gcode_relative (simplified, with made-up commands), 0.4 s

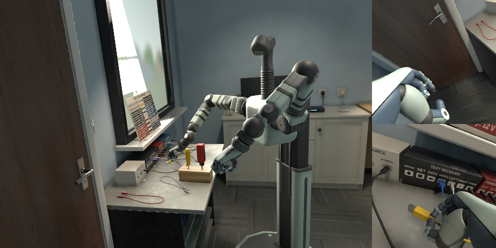R 505 -441 49, 38 32 -87, 61 -80 -2, 0, tips 15 31 90, 16 45 91, 6 38 53, -8 36 46. L 477 381 306, -3 -17 -99, -99 16 0, 13, tips 14 -21 91, 14 -58 92, 6 -37 62, -8 -34 56. Base. Camera 837 1227 739, -26 -93 -25, -96 28 -8

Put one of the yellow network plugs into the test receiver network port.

T1 G91 G1 X6.4 Y0.0 Z0.3 A12.4 B13.8 C-14.3 S0.0
T2 G91 G1 X0.3 Y0.2 Z-0.2 A0.0 B0.0 C0.0 S14.1
